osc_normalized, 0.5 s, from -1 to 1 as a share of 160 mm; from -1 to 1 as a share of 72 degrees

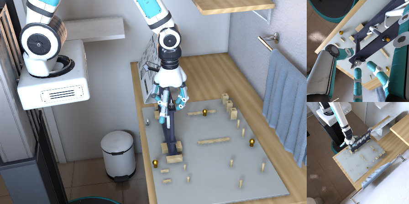R 431 -70 992, 0 0 -100, 98 -21 0, 41, tips 0 -28 147, 112 -36 130, 17 23 147, -17 23 147, -109 -35 133. Camera 199 -989 1635, 15 82 -55, 97 -22 -6

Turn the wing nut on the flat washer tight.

[0.004, 0.002, 0.000, 0.001, 0.001, 0.783, 0.48, 0.000, 0.000, 0.000, 0.000, 0.000, 0.000, 0.000, 0.000, 0.000, 0.000, 0.000, 0.000, 0.000, 0.000, 0.000]
